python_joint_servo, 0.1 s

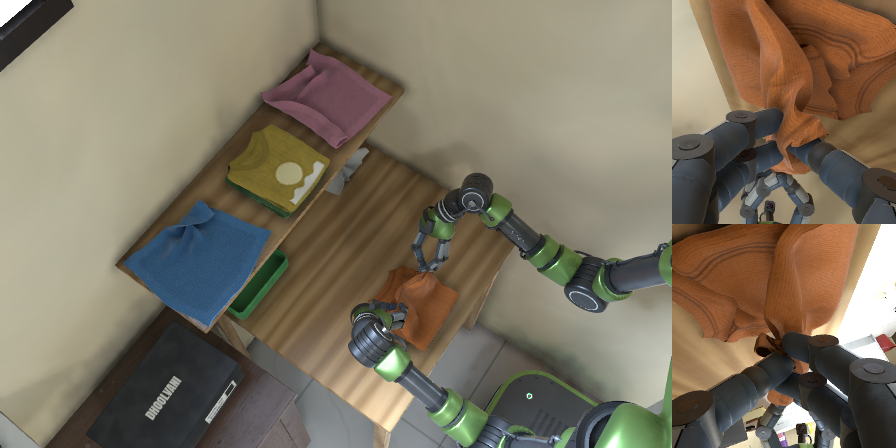R joints -1 14 102 -150 82 26, 559 -64 917, -19 67 -72, -97 0 26, 0, tips 0 -3 144, 12 7 148, -12 -2 144. L joints 0 13 103 -149 82 26, 555 69 916, -19 -67 -72, 97 0 -25, 0, tips 0 10 146, 12 -8 148, -12 -6 147. Torso joints 598. Base. Camera 308 556 2493, 29 -34 -90, -81 -58 -4
right.servo_j([-0.017, 0.237, 1.775, -2.610, 1.437, 0.460])
right.gripper.move(0.000)
right.move_thumb(0.000, -0.003, 0.144)
right.move_index(0.012, 0.007, 0.148)
right.move_middle(-0.012, -0.002, 0.144)
left.servo_j([-0.007, 0.225, 1.790, -2.606, 1.439, 0.457])
left.gripper.move(0.000)
left.move_thumb(0.000, 0.010, 0.146)
left.move_index(0.012, -0.008, 0.148)
left.move_middle(-0.012, -0.006, 0.147)
torso.move(0.598)
base.move(0.000, 0.000, 0.000)

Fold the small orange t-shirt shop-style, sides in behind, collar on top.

right.servo_j([-0.017, 0.157, 1.907, -2.606, 1.407, 0.437])
right.move_thumb(0.000, 0.025, 0.125)
right.move_index(0.012, -0.024, 0.131)
right.move_middle(-0.012, -0.022, 0.131)
left.servo_j([-0.008, 0.143, 1.923, -2.605, 1.405, 0.438])
left.move_thumb(0.000, -0.022, 0.124)
left.move_index(0.012, 0.021, 0.132)
left.move_middle(-0.012, 0.019, 0.132)
